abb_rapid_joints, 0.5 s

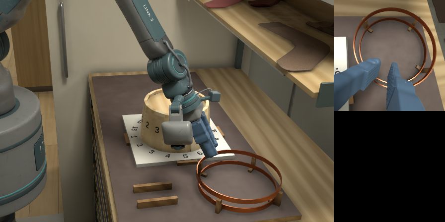R joints 20 36 113 -66 2 -116, 616 -217 110, 46 -20 -87, -33 -94 4, 18. Torso joints 247. Base. Camera 332 -1103 701, 16 87 -46, 99 -16 5
MoveAbsJ [19.5,36.0,113.0,-65.7,2.2,-115.6], vmax, fine, tool0;
g_MoveTo 17.5;
Set_torso [247.1];
Set_base [0.0,0.0,0.0];

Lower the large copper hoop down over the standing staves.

MoveAbsJ [16.9,38.6,104.5,-39.4,23.9,-124.6], vmax, fine, tool0;
